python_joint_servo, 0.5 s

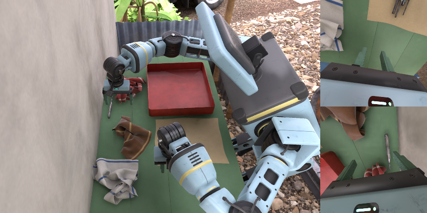R joints 132 16 -96 56 -82 91 -48, 667 -143 68, 1 1 -100, 100 -5 1, 105. L joints 133 55 -85 117 100 -98 -27, 459 248 102, 0 -1 -100, -100 1 0, 40. Torso joints 288. Base. Camera 522 737 974, -4 -68 -73, -100 6 0
right.servo_j([2.308, 0.283, -1.667, 0.975, -1.433, 1.581, -0.838])
right.gripper.move(0.105)
left.servo_j([2.326, 0.957, -1.480, 2.047, 1.752, -1.714, -0.470])
left.gripper.move(0.040)
torso.move(0.288)
base.move(0.000, 0.000, 0.000)

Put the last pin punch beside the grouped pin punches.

right.servo_j([2.297, 0.268, -1.668, 0.926, -1.440, 1.570, -0.872])
